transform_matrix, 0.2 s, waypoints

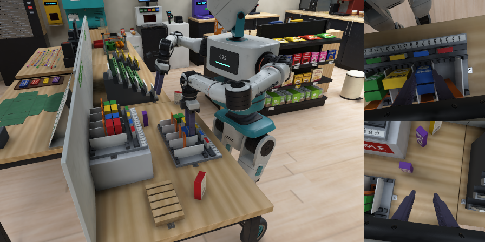R 335 -341 163, 25 -6 -97, -24 -97 0, 50. L 349 23 84, 0 0 -100, 24 97 0, 43. Base. Camera 912 887 706, -45 -75 -49, -85 53 -3
right matrix: 0.938 -0.242 0.250 0.335 -0.234 -0.970 -0.061 -0.341 0.257 -0.001 -0.966 0.163; gripper: 0.050
left matrix: -0.970 0.242 -0.001 0.349 0.242 0.970 0.003 0.023 0.001 0.003 -1.000 0.084; gripper: 0.043
base: 0.000 0.000 0.000

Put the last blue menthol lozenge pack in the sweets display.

left matrix: -0.970 0.242 0.000 0.348 0.242 0.970 0.002 0.023 0.000 0.002 -1.000 0.084; gripper: 0.058
